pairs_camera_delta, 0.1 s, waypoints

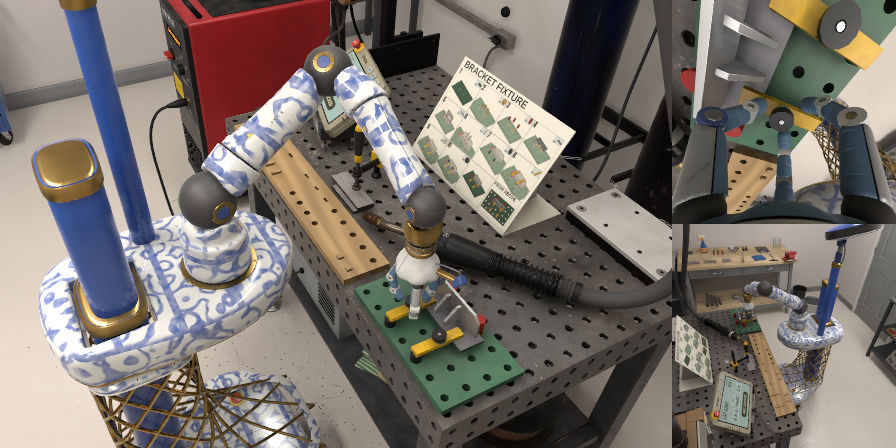R 160 160 1269, 0 75 66, -92 26 -30, 45, tips 0 -30 147, 27 15 147, -26 15 147. Base. Camera 1031, 0 -75 -66

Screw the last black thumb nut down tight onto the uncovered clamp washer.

position x=+0 y=-1 z=-1 rotation rx=+0.1 ry=-12.9 rz=-10.8 grip=+1 thumb thumb_x=+0 thumb_y=-1 thumb_z=+0 index index_x=+0 index_y=+0 index_z=+0 middle middle_x=+0 middle_y=+0 middle_z=+0 | base forward=+0 left=+0 turn_left=+0.0
